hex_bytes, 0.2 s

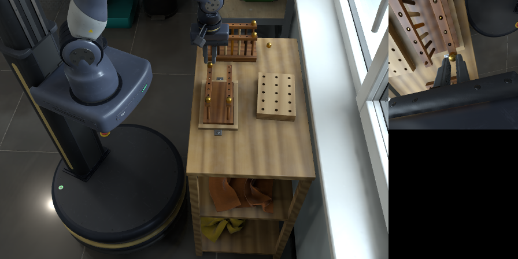R 16 852 908, 0 100 0, -100 0 7, 13. Base. Camera 992, -3 80 60, 100 4 0

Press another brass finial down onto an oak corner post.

800800800800800800FF7800800800
